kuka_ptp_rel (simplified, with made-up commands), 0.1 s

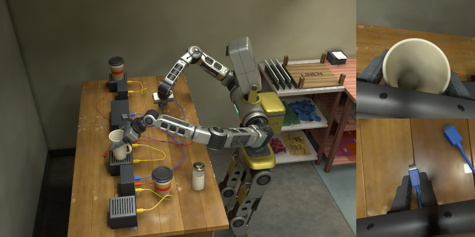R joints 123 29 -124 93 -81 97 137, 477 -248 1115, 4 -50 -86, -100 -10 1, 15. L joints 113 25 -102 49 -88 52 18, 734 213 1272, 78 -12 -61, -15 -99 0, 79. Torso joints 473. Base. Camera 649 1542 2411, -12 -78 -61, -99 15 0

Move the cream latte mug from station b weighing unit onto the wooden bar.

R: PTP_REL {A1 0.30, A2 -0.14, A3 0.23, A4 -0.42, A5 0.26, A6 0.41, A7 -0.40}
R: GRIP(0.0)
L: PTP_REL {A1 0.19, A2 -0.19, A3 0.17, A4 -0.42, A5 0.19, A6 0.33, A7 -0.34}
L: GRIP(76.3)
